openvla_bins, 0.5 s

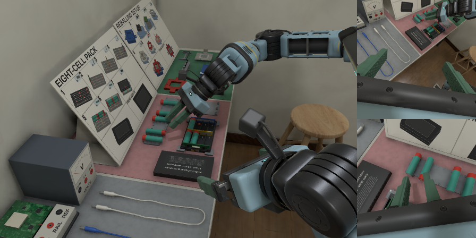R -22 6 972, -69 68 25, -35 -62 70, 27. L 94 81 507, -29 6 96, 90 -34 29, 110. Base. Camera 634, -2 -81 -58

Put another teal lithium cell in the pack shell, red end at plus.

104 123 135 117 191 164 63 128 128 128 128 128 128 255 128 128 128
